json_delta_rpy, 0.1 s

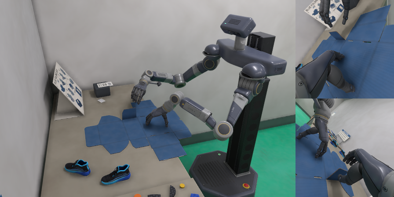R 630 -137 85, 46 42 -79, 29 76 58, 47, tips 15 16 124, 21 78 125, 4 78 125, -12 78 122, -27 80 109. L 548 15 -5, 2 -1 -100, -82 58 -2, 96, tips 15 11 122, 21 -106 124, 4 -107 125, -13 -107 122, -28 -104 102. Base. Camera 943 1203 816, -24 -86 -46, -96 28 -2

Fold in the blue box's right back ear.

{"right": {"position": {"x": -21.4, "y": 1.3, "z": -4.6}, "rotation": {"roll": 1.3, "pitch": 0.0, "yaw": -0.1}}, "left": {"position": {"x": 6.8, "y": -0.5, "z": 6.3}, "rotation": {"roll": 0.0, "pitch": -0.1, "yaw": -1.6}, "grip": 0.98}}
